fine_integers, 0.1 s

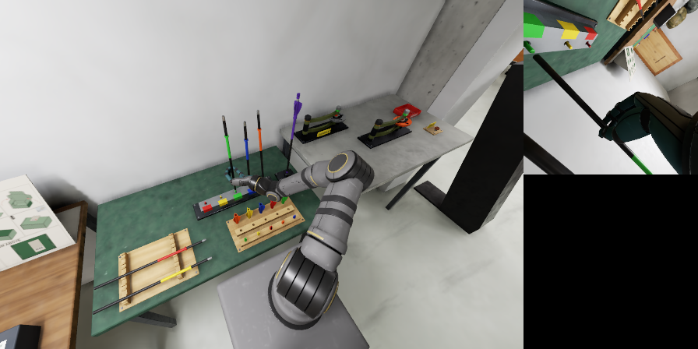R 566 -3 202, 100 1 1, -1 100 -2, 5, tips 12 31 105, 18 48 105, 4 48 104. Base. Camera 10 125 824, 59 -28 -76, -43 -90 0
56602,-287,20248,-211,15634,-29,489,1223,3076,10524,1758,4830,10463,359,4819,10407,0,0,0

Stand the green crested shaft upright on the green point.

56566,-338,19983,-227,15702,-46,0,1263,4716,9939,1720,4184,10226,424,4246,10177,6,0,0
